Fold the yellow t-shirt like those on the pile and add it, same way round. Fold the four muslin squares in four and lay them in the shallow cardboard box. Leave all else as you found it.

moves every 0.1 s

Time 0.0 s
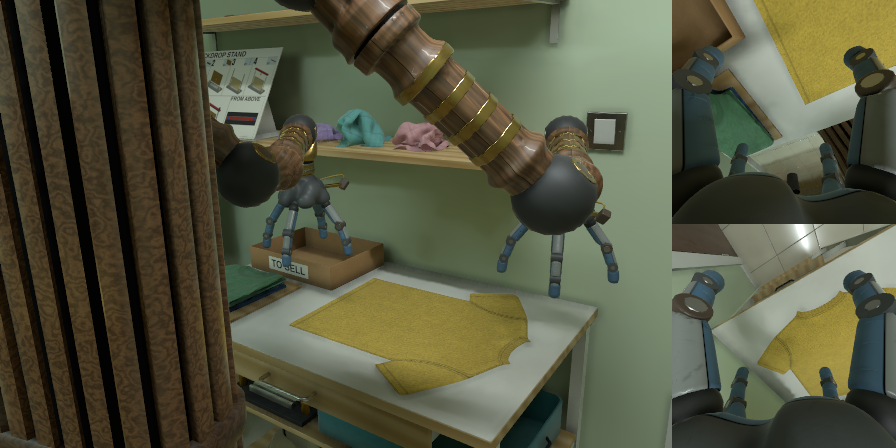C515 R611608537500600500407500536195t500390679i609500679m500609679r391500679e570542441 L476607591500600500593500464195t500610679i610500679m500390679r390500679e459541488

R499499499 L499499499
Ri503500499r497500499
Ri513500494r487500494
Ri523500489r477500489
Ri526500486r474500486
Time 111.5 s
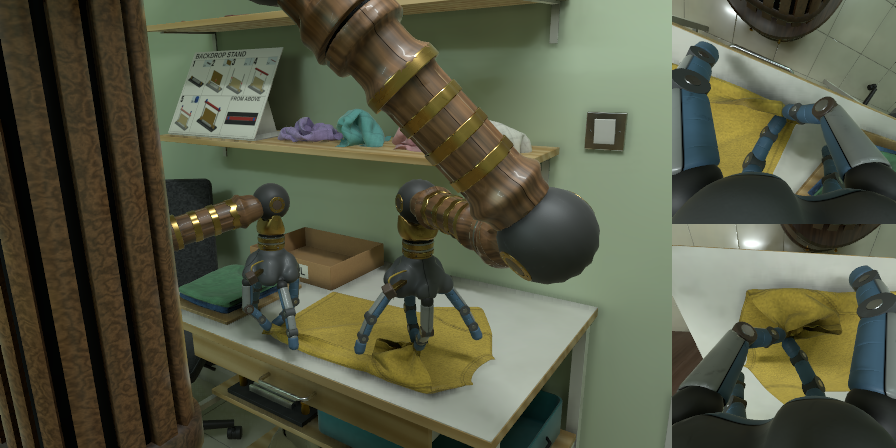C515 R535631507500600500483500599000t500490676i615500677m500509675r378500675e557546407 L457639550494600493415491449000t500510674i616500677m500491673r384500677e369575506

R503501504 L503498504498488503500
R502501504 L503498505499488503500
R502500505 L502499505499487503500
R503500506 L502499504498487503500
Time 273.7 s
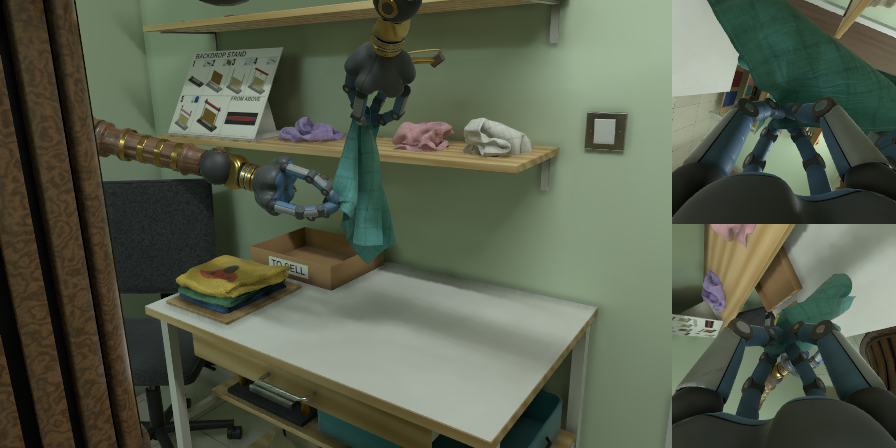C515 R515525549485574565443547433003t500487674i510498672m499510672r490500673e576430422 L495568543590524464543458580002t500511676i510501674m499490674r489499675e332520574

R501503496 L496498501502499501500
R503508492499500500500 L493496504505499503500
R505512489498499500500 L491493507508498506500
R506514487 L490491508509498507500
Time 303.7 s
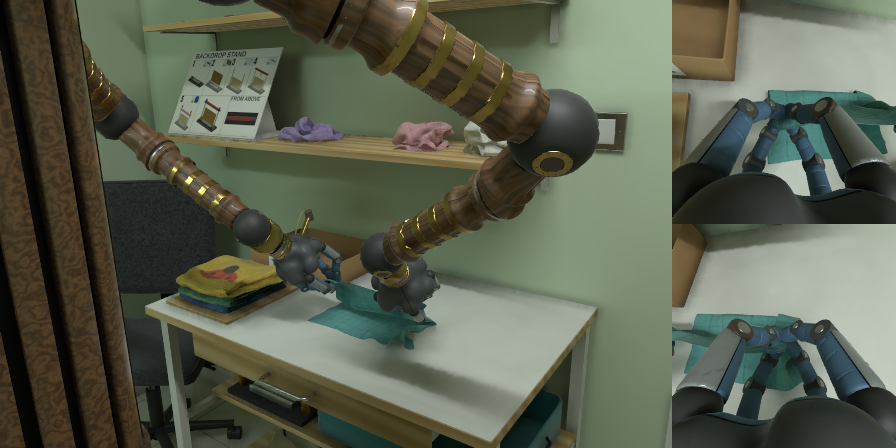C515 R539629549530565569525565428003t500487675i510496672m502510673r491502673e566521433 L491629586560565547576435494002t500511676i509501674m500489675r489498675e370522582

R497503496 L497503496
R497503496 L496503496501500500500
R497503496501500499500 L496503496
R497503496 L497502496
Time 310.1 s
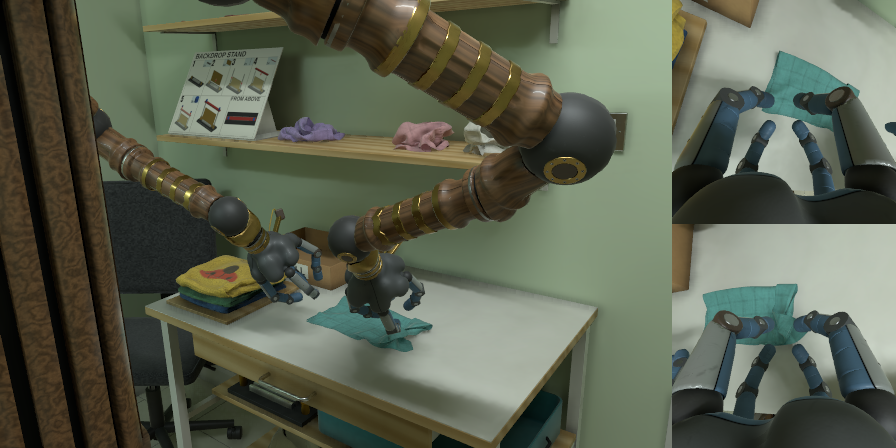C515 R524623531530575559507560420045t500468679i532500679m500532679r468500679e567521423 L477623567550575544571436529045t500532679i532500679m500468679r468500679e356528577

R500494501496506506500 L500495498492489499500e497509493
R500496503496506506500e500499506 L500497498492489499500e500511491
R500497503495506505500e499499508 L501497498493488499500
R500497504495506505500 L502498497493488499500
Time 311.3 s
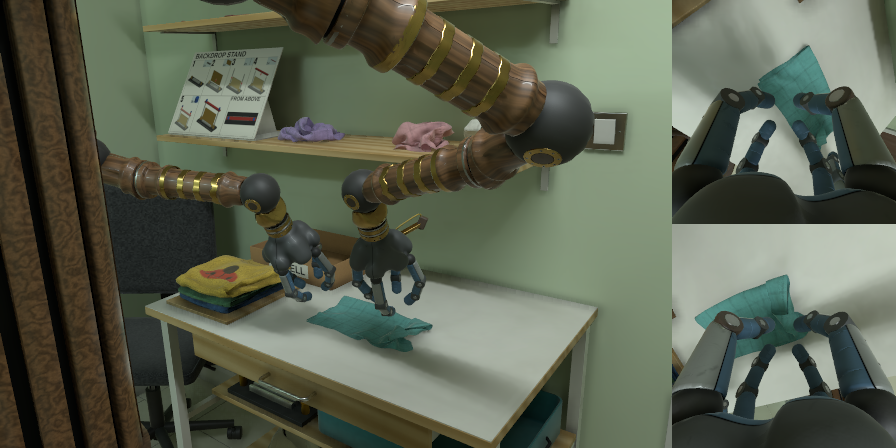C515 R526621540522592531469537412044t500469679i532500679m500532679r468500679e566518437 L481621563530587539536452580044t500532679i531500679m500468679r468500679e359545563

R502498514495507505500i499500500m500499500r501500500 L506498494494488499500t500499500r501500500
R503498515495507505500 L506498494494489499500
R503498516495506505500 L507499494493489499500
R503498516495506505500 L507499494493488499500
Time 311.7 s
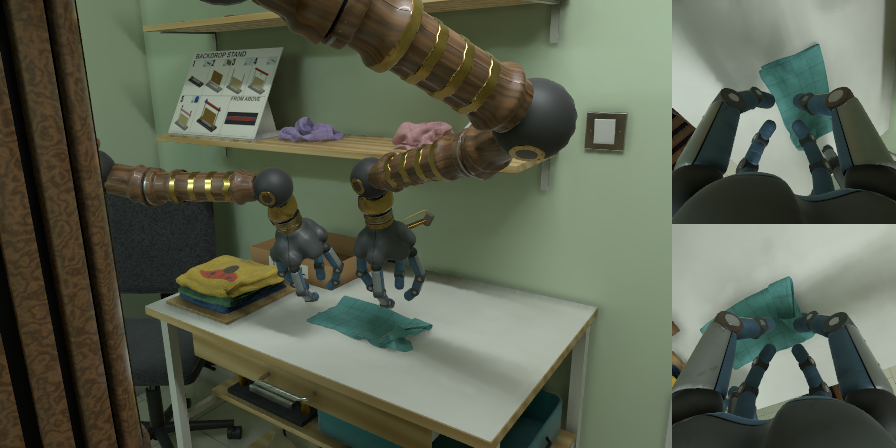C515 R527620547517596521458527413043t500469679i531500679m500531679r469500679e564518445 L484621561525591534520460590043t500531679i531500679m500468679r469500679e363550557

R503499517495506505500 L507498493494488499500
R504498518495506505500 L508498492494488499500
R504498519495506505500 L508499492493488499500
R504498520495507505500 L508499493493488498500e513513483
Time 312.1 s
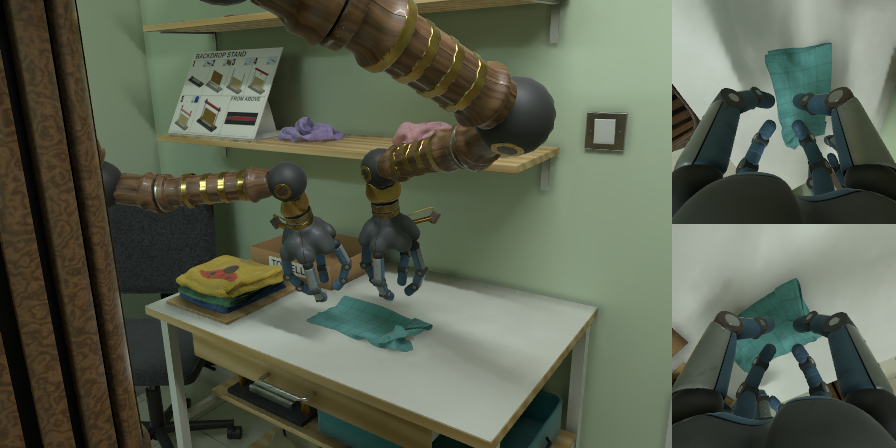C515 R528620555510599512448515416043t500469679i531500679m500531679r469500679e560517455 L487620558521594529502470595043t500531679i531500679m500468679r469500679e369556551

R504499520496507505500t500501500 L508499493494489498500i499500500m500501500
R503499518496505505500 L507499493495490499500
R503499515497504504500 L506499494496491499500
R503498511498503502500 L505499494497494499500
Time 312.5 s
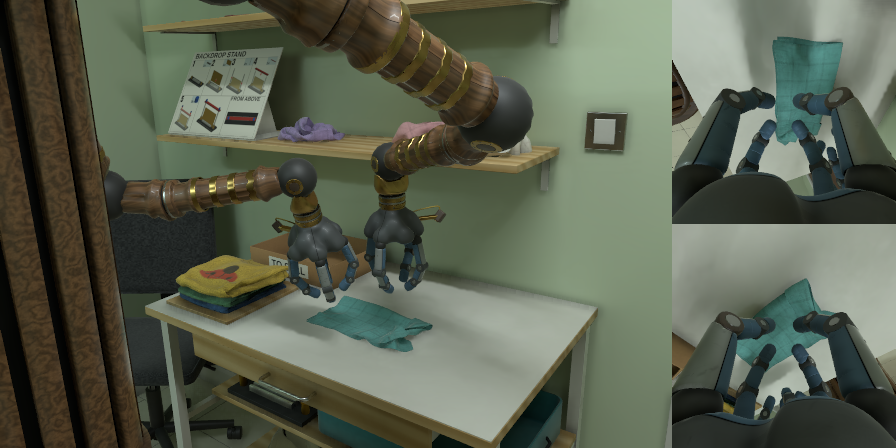C515 R530620563504600505440506420042t500470679i531500679m500531679r469500679e556517463 L491620555518595524487478597042t500531679i531500679m500469679r469500679e374560545

R502498507499502501500 L503499497498496500500
L501499498
hold
hold
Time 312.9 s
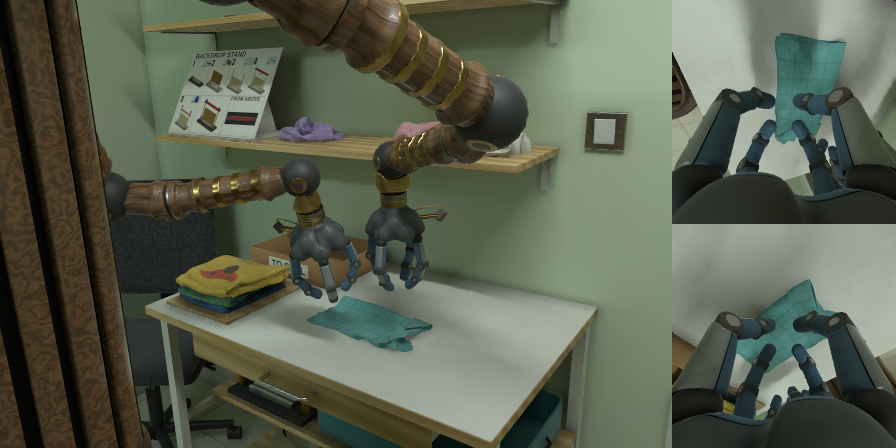C515 R530620564504600504440505420042t500470679i531500679m500531679r469500679e554517466 L491620554518596523485479597042t500531679i531500679m500469679r469500679e375561544

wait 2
L499500500
R500500500
L499499500
hold
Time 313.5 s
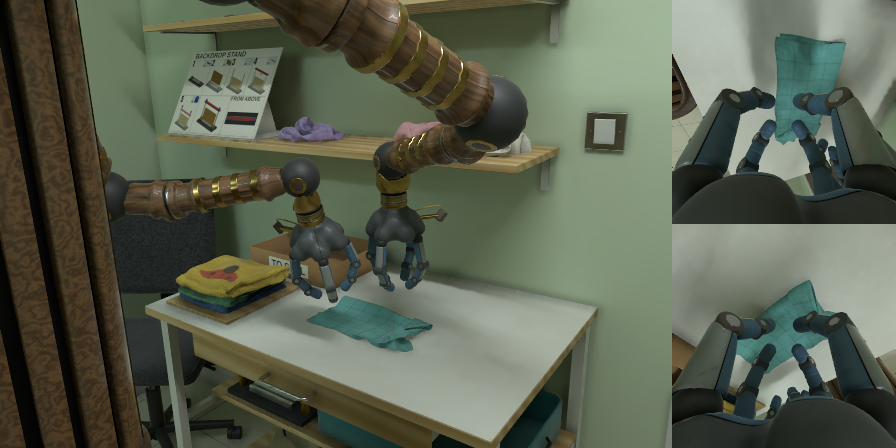C515 R530620564504600504440505420042t500470679i531500679m500531679r469500679e554517466 L491620555518596523485479597042t500531679i531500679m500469679r469500679e375561544

hold
R498502502 L501503496500500499500
R497505505i499500500m500499500r501500500 L502506492i499500500
R494509508499501501500 L505510488t500499500r501500500
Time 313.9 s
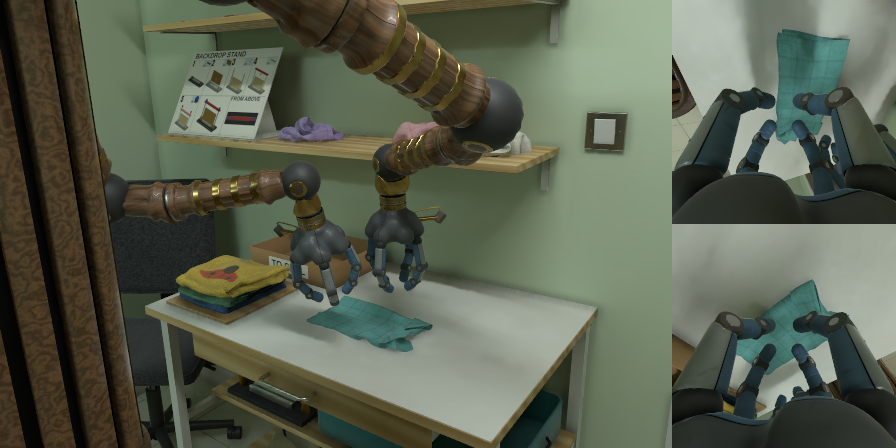C515 R530622566503600504439505421041t500470679i531500679m500531679r469500679e553518467 L492622553518595523485479597042t500531679i530500679m500469679r469500679e375561543

R493512510 L508512487501500499500
R493514510499500501500 L509514488r501500500
R493514509499500501500 L510514489
R494514508499500501500 L512513492499500500500
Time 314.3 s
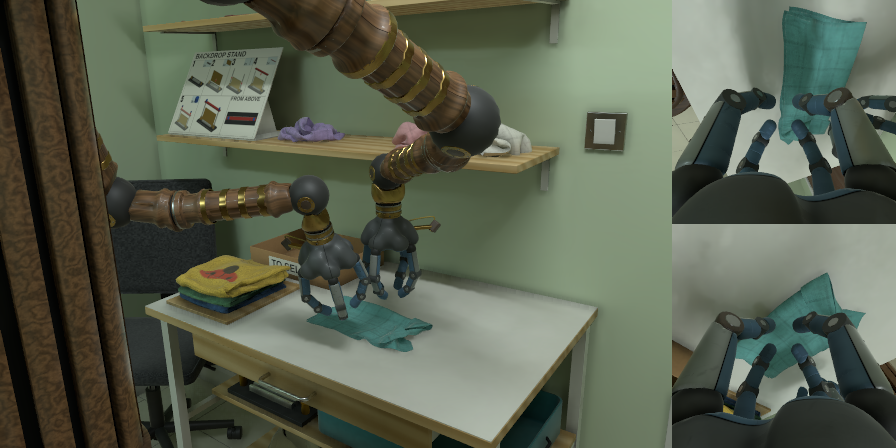C515 R527629571501600501439502421041t500470679i530500679m500530679r469500679e547520473 L497629548519595524485479597041t500530679i530500679m500469679r470500679e379563541

R494514508499500501500 L515513494498500501500
R494514507499500502500 L516513497498500502500
R496515506498500502500 L514514501498500501500
R499514504498500501500 L511513505497500501500
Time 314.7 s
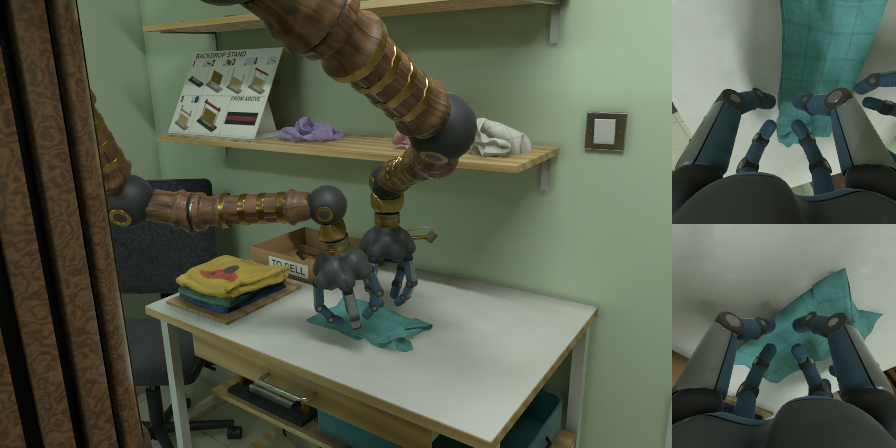C515 R525636574498600498439497421041t500470679i530500679m500530679r469500679e539523479 L504636548516597520485482597041t500530679i530500679m500469679r470500679e388562540

R499513501499500501500 L508513508497501501500
R499512500499500501500 L508512509498501501500
R499510500499500501500 L507510508498500501500
R500507500 L505507507
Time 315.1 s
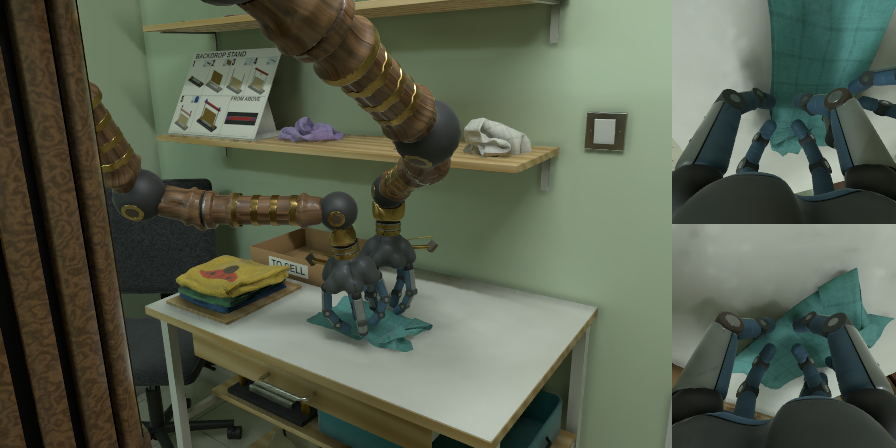C515 R525641574496600496439494421041t500470679i530500679m500530679r469500679e534525483 L507641552514598517486485598041t500530679i530500679m500469679r470500679e394560542

R500504499499500500500 L503505505499500500500
R499502499 L502501502
L500499500500500500500
hold
hold
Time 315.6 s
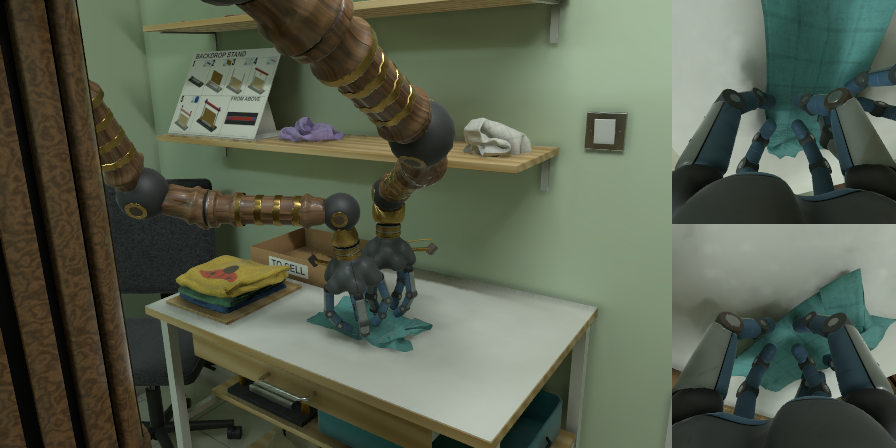C515 R525642574496600495439494421041t500470679i530500679m500530679r469500679e532526484 L508642553513598516486486598041t500530679i530500679m500469679r470500679e395559543

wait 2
L499500499
R500500499 L500501499
R500501499 L500502500
R499501498 L500502500
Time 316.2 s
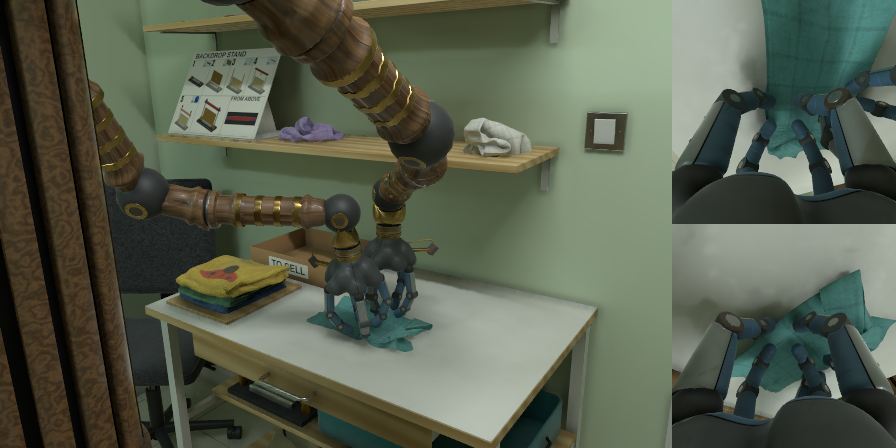C515 R525643574496600495439494421041t500470679i530500679m500530679r469500679e532526484 L508643553513598516486486598041t500530679i530500679m500469679r470500679e395559543

L499502500
R499500499 L499502500
R499501499 L499502500
hold
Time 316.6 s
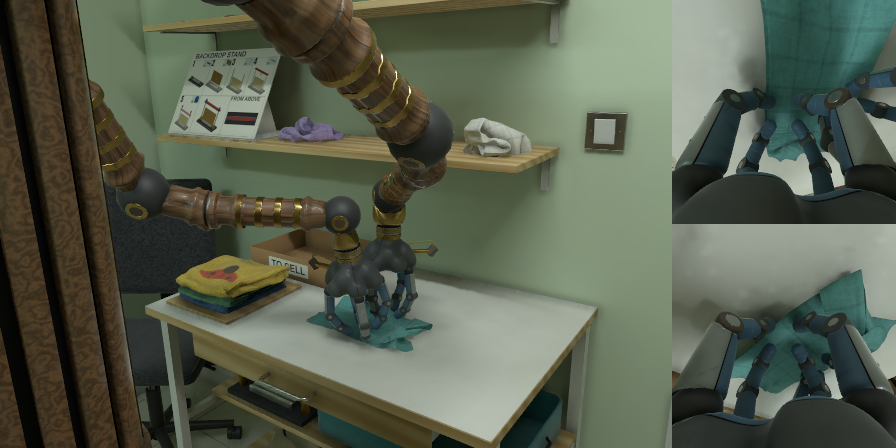C515 R525644574496600495439494421041t500470679i530500679m500530679r469500679e531526484 L508644553513598516486486598041t500530679i530500679m500469679r470500679e396559543

R499500499 L500501499
R499501499 L500501499
Li501500500
R500500498 L500501500
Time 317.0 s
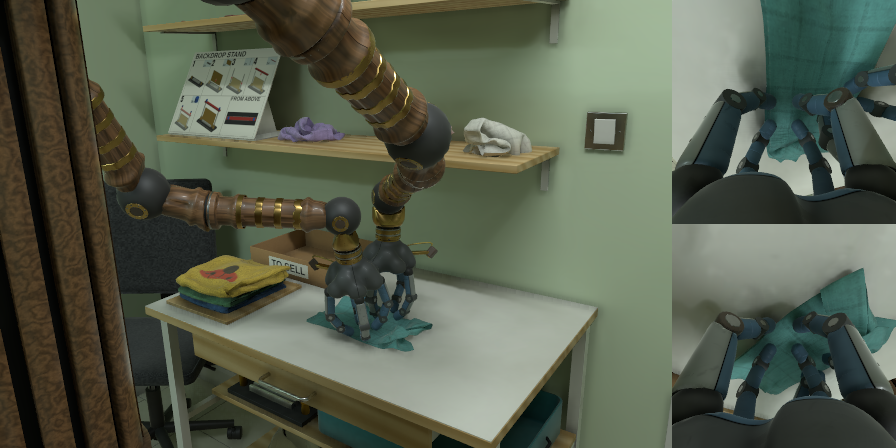C515 R524644574496600495439494421041t500470679i530500679m500530679r469500679e530527484 L508644553513598516486486598041t500530679i529500678m500470678r470500679e396559543

R500500499t500501500i499500500m500499500 Lt500499500i500499500
R500501499t500507497i491500496m500491496r508500496 L499501500t500495498i494500498m500505498r506500497
R499501499t500512494i484500492m500483492r516500492 Lt500498500i499500501m500501501r502500500
R499501498t500513493i481500490m500481490r519500491 Lt500497499i498500499m500503499r504500499
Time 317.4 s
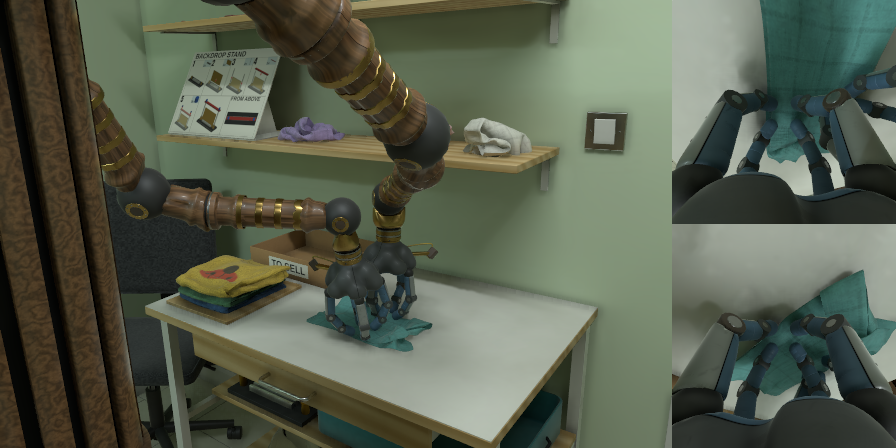C515 R525645574496600495439494421026t500476676i522500675m500522675r477500675e530527485 L508645553513598516486486598034t500527678i526500677m500473677r473500677e396559543

Rt500508496i488500494m500488494r512500495 L500501499t500493497i491500496m500509496r510500496
R500500499t500503500i496500499m500496499r504500499 L500502499t500499500i500500501m500500501r500500501
R500501499t500499502i501500502m500501502r499500502 Lt500497499i496500499m500504499r504500499
R499502499t500498502i503500503m500503502r497500502 L499500500t500498499i497500499m500503499r503500499
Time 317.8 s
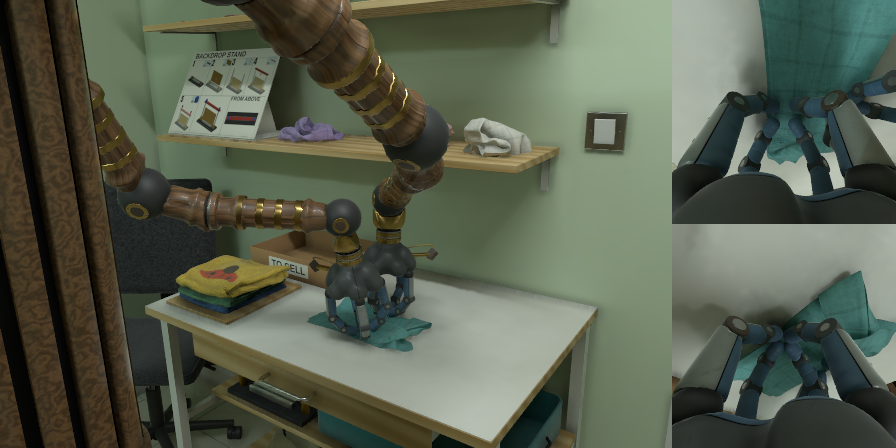C515 R525646574496600495439494421009t500483674i513500671m500513671r486500672e530527485 L509645553513598516486486598027t500524677i522500676m500477676r476500677e396559543

R499502499t500497502i504500503m500504503r496500503 L499501500t500498499i497500499m500502499r503500498
R499502498t500496503i506500504m500506504r494500504 L500501500t500500501i501500501m500499501r499500500
Rt500494504i506500504m500506504r494500504 L500501500t500502502i503500502m500497502r497500502
Rt500487506i511500505m500511505r489500505 L499502500i504499502m500496502r496500502
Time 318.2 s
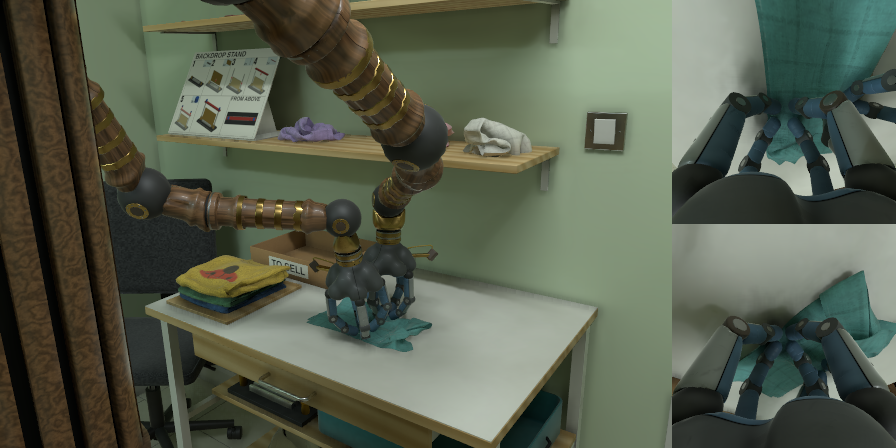C515 R525646574497600495439494421015t500483674i517500675m500518675r482500675e529527485 L509645553513598516486486598024t500523677i520501676m500479675r478500676e396559543

R500499499t500486506i513500505r488500505 L500500500
Rt500484506i514500505m500509503r487500505 Lm500497502
Rt500487505i511500504m500504501r489500504 Li503500502
Rt500488505m500501500 L499500499
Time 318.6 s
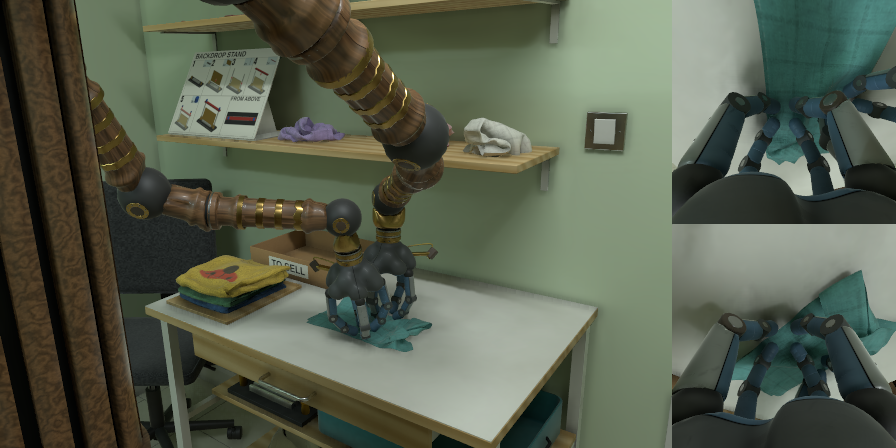C515 R525645574497600495439494421034t500474677i527500678m500528679r473500678e530527485 L509645553513598516486486598026t500523678i521500676m500478676r476500677e397559543

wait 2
Rt500490504 Lm500497502
Rr494501502 Li503500502r499500501
Rt500490505 Lt500501501
R500503498r495501503 L500502500i504500502
R500502498r496500502 Lt500502501
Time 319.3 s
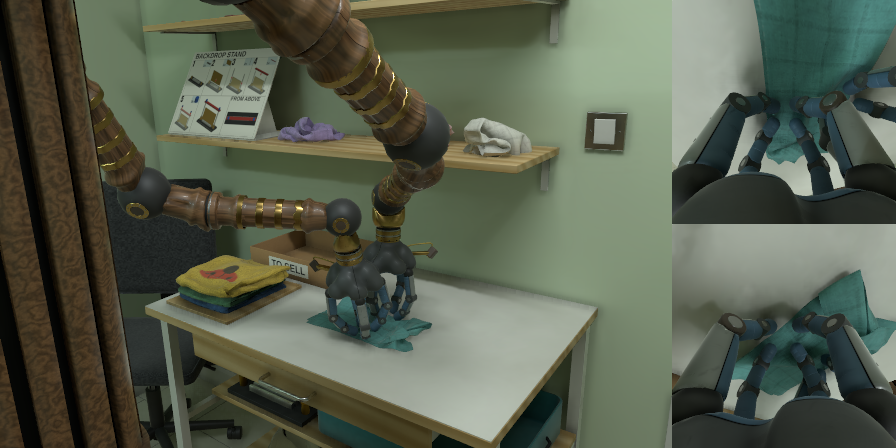C515 R525645574497600496439494421036t500472679i531500680m500528679r469500680e530527484 L509645553513598516486486598027t500525679i521500677m500478677r474500678e397559543

R500502499t500492504i502500501r498500501 Lt500499500m500496502r499500500
Rt500501500i496500498m500498499r504500498 Li502500502m500497502r501500500
Rt500506498i490500496m500493497r509500496 L499503500t500495497i497500499m500503499r506500497
R499502498t500509496i486500494m500489495r514500494 Lt500492496i492500496m500508497r512500495
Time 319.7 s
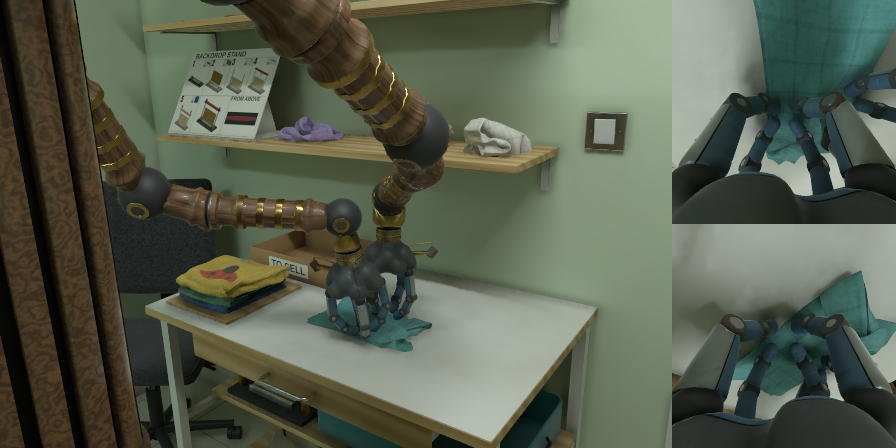C515 R525645575497600495439494421028t500476678i525500678m500524677r475500678e530527485 L509645553513598516486486598022t500521677i519501676m500480676r478500677e397559543

Rt500509496i487500494m500488495r513500494 L499502499t500492496i491500496m500509496r512500495
Rt500511494i483500491m500484492r517500491 Lt500489494i486499492m500514492r515500491
Rt500513492i482500489m500482489r519500489 L499500499t500488493i484499490m500516490r516500490
R499500499t500509495i488500493m500488493r513500493 L499500499t500492496i489499493m501512493r511500494
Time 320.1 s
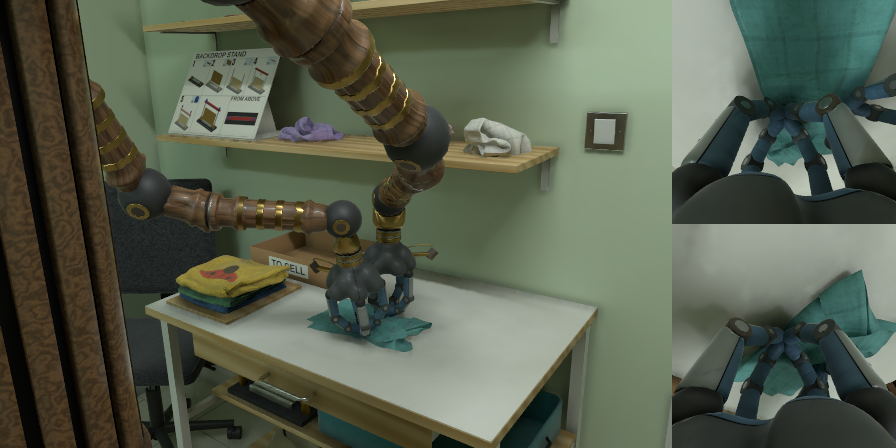C515 R525646574496600495439494421003t500488672i510499670m500510671r490499670e530527484 L509646553513598516486486598005t500512673i510501672m499488672r490500671e396559542

Rt500504498i493500497m500493496r507501497 L500501500t500495498i491499495m501510495r507500497
R499500499t500503499i495501498m500495497r505501498 L500501500m501509496
R500500498t500502500i496501499m500496498r504501499 Lt500496498i492499496m501508496r505500497
R500501498t500501500i498501499m500497499r502501499 L499501499t500497499i494499497m501506497r504499498
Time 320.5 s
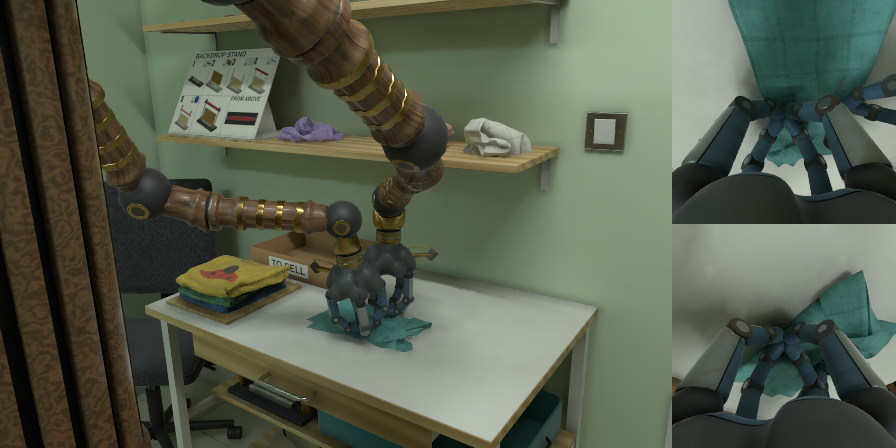C515 R525646574496600495439494421005t500487674i511500672m500511672r489500672e529527485 L509646554513598516486486598005t500513674i511501672m499488673r490501672e397559542

R499501499t500500501i499501500m500499500r501500500 L500502499t500498499i496499498m501504498r502499499
R499501499t500499501i502500501m500500501r499500501 L500502500t500499500i498499499m501502499r500499500
R499502499t500497502i503500502m500502502r497500502 Lt500500501i500499500m501501500r499499501
Rt500496503i505500503m500503503r495500503 Li501499501m501499501r498499502
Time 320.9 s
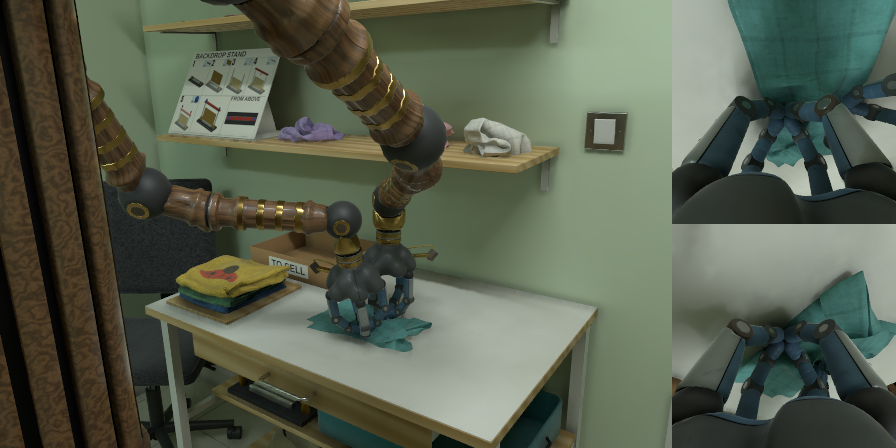C515 R525646574497600495439494421006t500487674i513500673m500513674r487500674e529527485 L509646554513598516486486598006t500514675i511501673m499488673r488501673e397559543

Rt500495503i505500503m500504502r495500503 L500503499t500501501i502499502r498499502
R499503498t500498502i499500500m500499499r501500500 Lt500496498i495499499m501505498r505499498
R500499499t500502500i493500497m500493496r507500497 L500499500t500494497i493499497m501507497r508500496
hold
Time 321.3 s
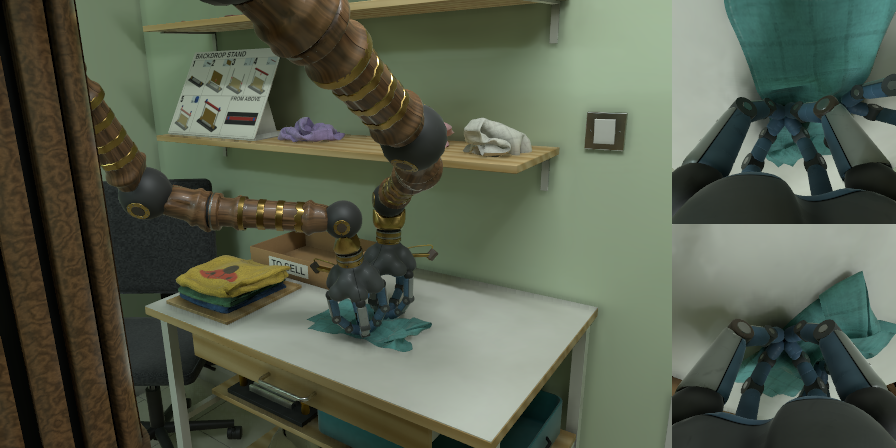C515 R525646574497600495439494421004t500488674i512500674m500512673r488500674e529527485 L509646554513598516486486598004t500512675i510500673m500489673r489501674e397559543

Rt500502499i494500497m500494497r506500497 Li493499496
Rt500502499i494500497r506500497 L499500499m500506497r507499496
hold
Rt500501500i496500498m500496498r504500498 Li495500498m500505498r506499497
Rt500500501i498500500m500498500r502500500 Lt500497499i496500499m500503499r504499498
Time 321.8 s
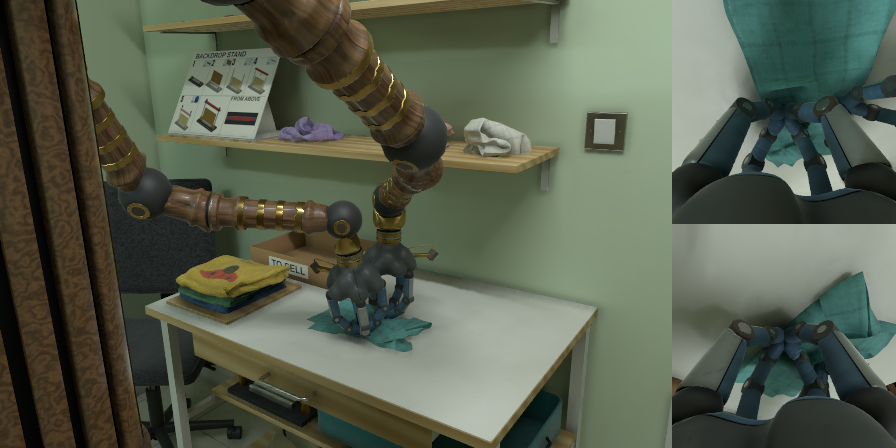C515 R525646574496600495439494421004t500488674i512500674m500512674r488500674e529527485 L509646554513598516486486598004t500513675i510500673m500489673r488501674e397559543

Rt500499501i499500500m500499500r501500500 Li497500499r503499498
R499500499t500506497i489500494m500489494r511500494 Lt500490495i488500493m500512493r513499492
R499501499t500514491i478500485m500478485r522500484 Lt500483489i478500484m500522485r523499484
Rt500515490i476500483m500477483r524500483 L500501499t500483489i478500484
Rm500478484 Li478500484m501522485r522499484
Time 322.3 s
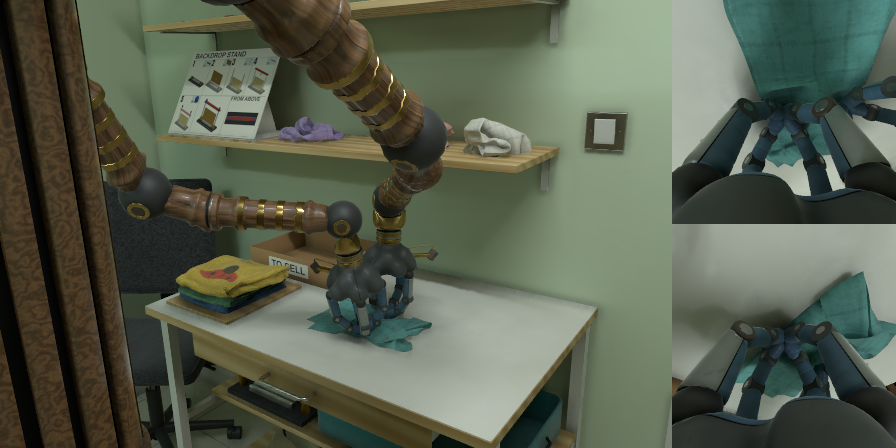C515 R525646575497600495439494421000t500490674i510500673m500509673r490500673e529527485 L509646554513598516486486598001t500511675i509500673m499490673r490501673e397559543

Rt500514491 L499501499
R499501498
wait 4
R499502498 L500502500
hold
L499501499
hold
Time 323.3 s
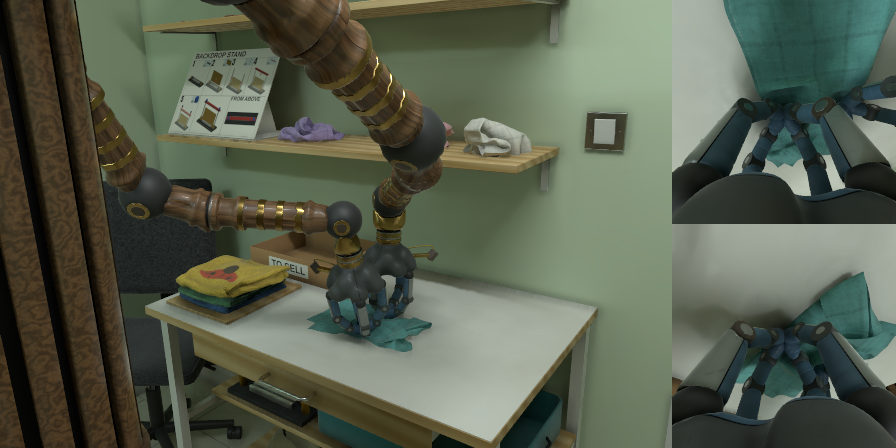C515 R525646575497600495439494421000t500490674i510500673m500510673r490500673e529528485 L509646554513598516486486598001t500511675i509501673m499490673r490501673e397559542

R499501498
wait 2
R498499498 L499499499
R498495497501500500500 L499495499
R498490497501500499500 L498490498501500499500
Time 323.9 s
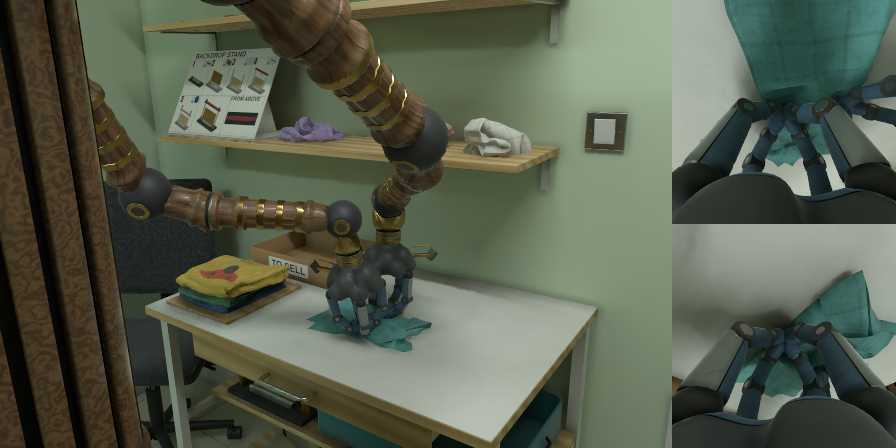C515 R525646574497600496439495421000t500490674i510500673m500510673r490500673e530528484 L509646554513598516486486598001t500511675i509500673m499490673r490501673e397559543

R498485496501500499500 L498486497502500499500
R497482496501500499500i478500484 L498484497502500499500
R497483496502500499500 L498483498502500499500t500506504i510500506m501490506r491499506
R498488497t500495505i505500505m500506506r495500505 L498488498t500502504i505500506m501495506r495499506
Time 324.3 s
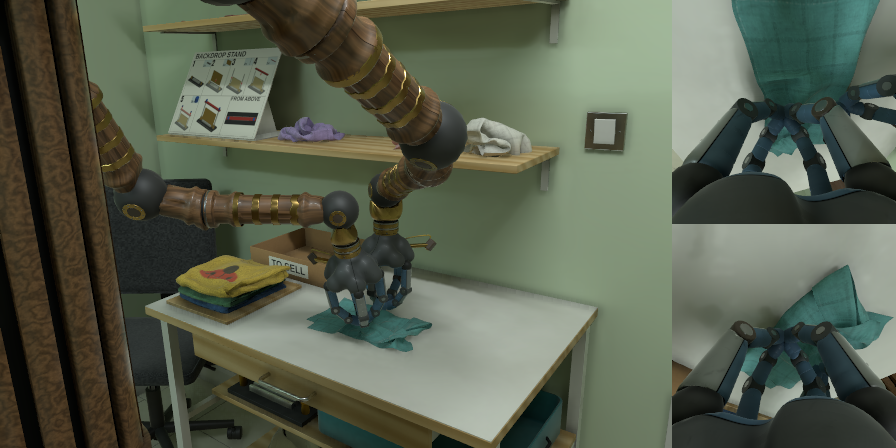C515 R524639573499600498439498421000t500490674i510500673m500510673r490500673e537526479 L509639553515597519486483598003t500512676i510500674m500489674r489501674e394560543

Rt500496505m500505506 Lt500500503
Rt500498503i503500504m500503504r498500504 Lt500496501i498500502m500502502r502500502
R499499499500500500500t500503501i498500501m500498501r502500501 Lt500494500i495500500m500505500r505500500
Rt500505500i496500500m500496500r504500500 L499499499t500494500i494500500m500506500r506500500
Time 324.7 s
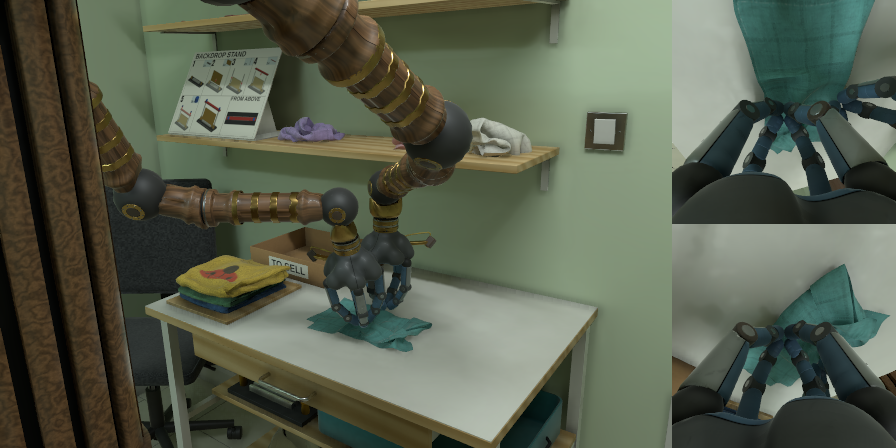C515 R524638573499600498439498421007t500487679i514500679m500514679r486500679e538526479 L508638553515597519486483598005t500511680i513500680m500487679r486500680e394560543

Rt500505500i495500500m500495500r505500500 Lt500495499i493500499m500506499r507500499
Rt500499500i501500500m500501500r499500500 Lt500500498i498500498m500502499r503500498
R499497499t500494499i504500499m500505499r496500499 L496497495501500499500t500507499i503500498m500497498r497501498
R500494499501500499500t500500499i499500499m500499499r501500499 L492493491502500499500t500500499i497500498m500503499r503500498
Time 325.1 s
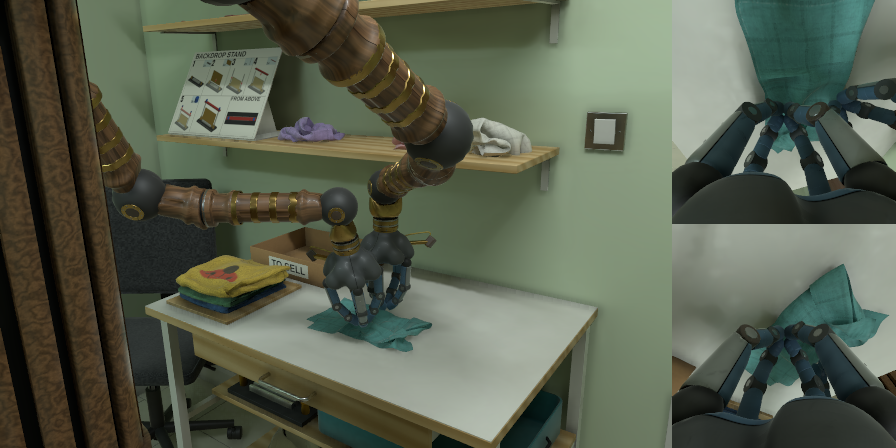C515 R524637573499600498439498421007t500487679i514500679m500514679r486500679e538526478 L508637552516597519486483597005t500512680i513500680m500487680r487500680e393560542

R500490499502500498500t500496500i503500500m500504500r497500500 L488490487503500498500t500502499i502500499m500498499r498500499
R501487497502500498500t500498500i502500500m500502500r498500500 L485489484504500497500i501500499r499500499
R503486494504501499500t500493500i507500500m500507500r493500500 L484489488504503496500t500507499i507500499m500493499r493500499
R506485491507502500500t500499500i501500500m500501500r498500500 L487489495503506496500t500501500i501500500m500498500r499500500
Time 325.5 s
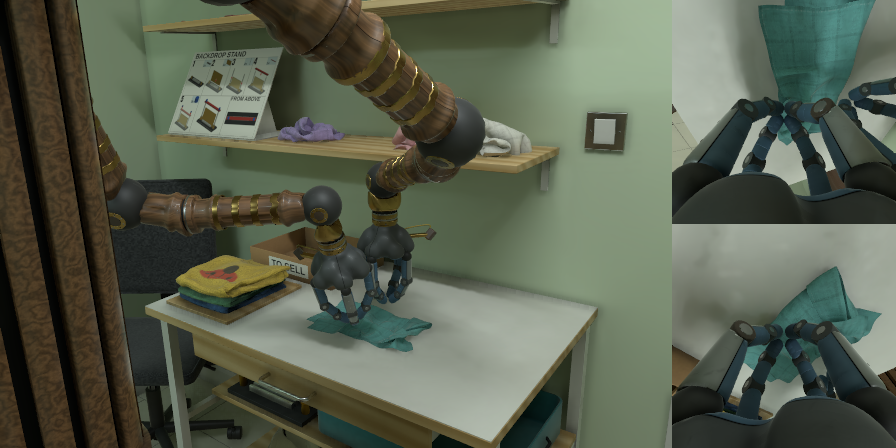C515 R525633572501600503438503421014t500483679i517500679m500517679r483500679e543525474 L502633547521595524486478597011t500515679i515500678m500485678r485500678e384564538

R511485484509503501500t500495500i506500500m500506500r494500500 L486490501503509495500t500505500i506500500m500494500r494500500
R514485477511503502500t500498500i502500500m500502500r498500500 L483491506503511494500t500502500i503500500m500498500r497500500
R516485472511503502500t500493500i507500500m500507500r494500500e525505447 L481492509503511494500t500508500i508500500m500492500r492500500
R516485470511503502500t500498500i502500500m500502500r498500500 L481493511502511495500t500502500i502500501m500498501r498500501
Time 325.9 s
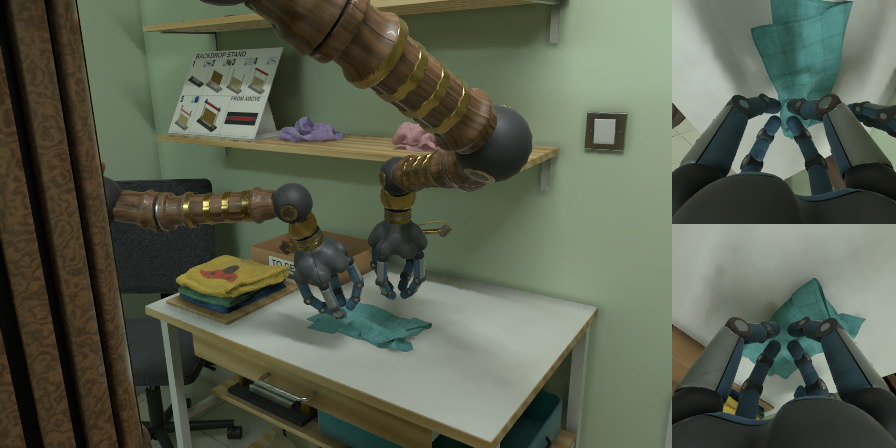C515 R531626563500598518435514425023t500478679i522500678m500521679r479500679e555527453 L496629549533591525499474596021t500521679i520500678m500480678r480500678e369562542

R514486472511502502500t500495500i506500500m500506500r494500500 L483497511502511495500t500506500i506500501m500493501r494500501
R512488474512500501500t500499500i502500500m500502500r498500500 L485500511503511494500t500502500i502500500m500498500r498500500
R511489476512499501500t500495500i505500500m500505500r495500500 L486501512504511494500t500506500i507500500m500493500r493500500
R511489476513498501500t500498500i502500500m500502500r498500500 L486502514504510495500t500501500i502500500m500499500r498500500
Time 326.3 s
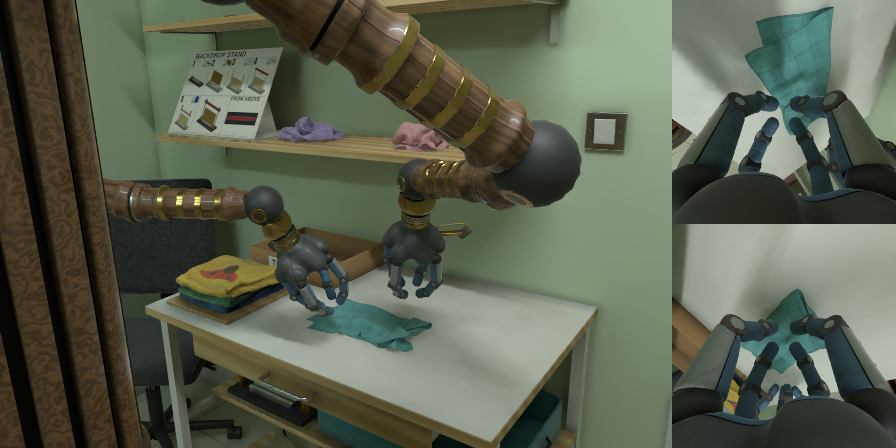C515 R537620553498593536434526430032t500474679i526500678m500526678r474500679e560530428 L489628554545586523513468594031t500526679i525500679m500475679r475500679e355555550

R510490475513498501500t500495500i505500500m500505500r495500500 L487502515503510495500t500506500i506500500m500494500r494500500
R508490475513498502500t500498500i502500500m500502500r498500500 L488503515503510494500t500501500i502500500m500498500r498500500e478485512
R508490476513498502500t500496500i505500500m500505500r495500500 L489504515504509494500t500506500i506500500m500494500r494500500
R507490476513498501500t500498500i502500500m500502500r498500500 L491504514504509494500t500501500i502500500m500498500r498500500
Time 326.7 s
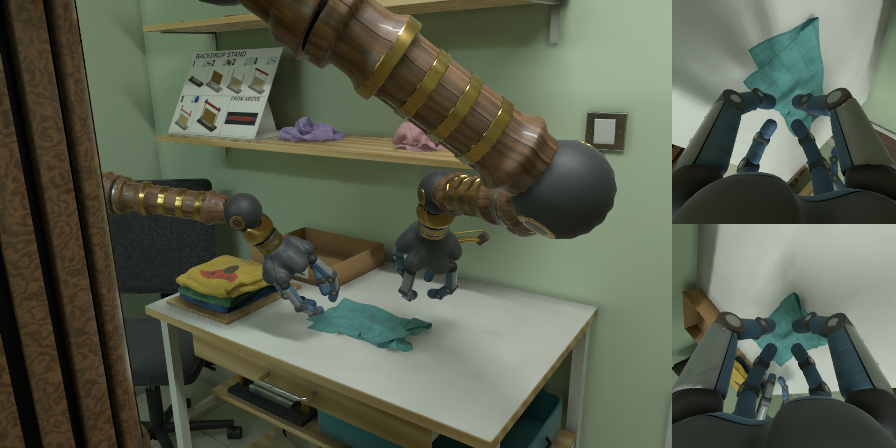C515 R542615543494584554435538434040t500470679i530500678m500530678r470500679e559533403 L485629560555581521524461589040t500530679i530500679m500470679r470500679e345548555

R506490476513497501500t500496500i504500500m500504500r495500500 L493505512504510494500t500505500i506500500m500494500r495500500
R505489477513497501500t500498500r498500500 L495506510504510494500t500501500i502500500m500498500r498500500
R504488478513499502500t500496500i504500500m500504500r496500500 L498506507503507496500t500504500i504500500m500496500r496500500
R502488478513499502500t500498500r498500500 L500507504501504498500
